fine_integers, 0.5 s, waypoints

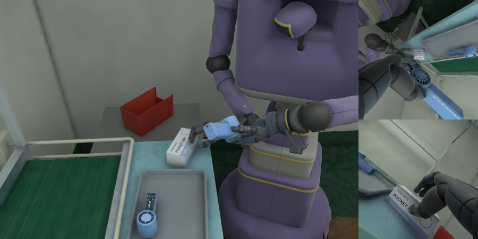R 377 -272 67, 40 -65 -65, 32 -57 76, 32, tips 17 16 105, 26 64 106, 7 64 106. L 516 -113 248, 38 -92 3, 57 26 78, 46, tips 11 -12 105, 26 -73 107, 7 -73 107. Camera 1163 27 761, -74 -34 -58, -39 92 -4
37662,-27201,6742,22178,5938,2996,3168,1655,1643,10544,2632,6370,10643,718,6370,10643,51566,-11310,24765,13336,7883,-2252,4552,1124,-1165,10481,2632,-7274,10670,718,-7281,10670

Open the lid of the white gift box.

37589,-27245,6229,21611,5935,2795,3138,1668,1642,10551,2632,6414,10637,718,6364,10637,51554,-11306,24781,13331,7871,-2247,3042,1159,-3967,9787,2732,-5174,10170,818,-6176,10472
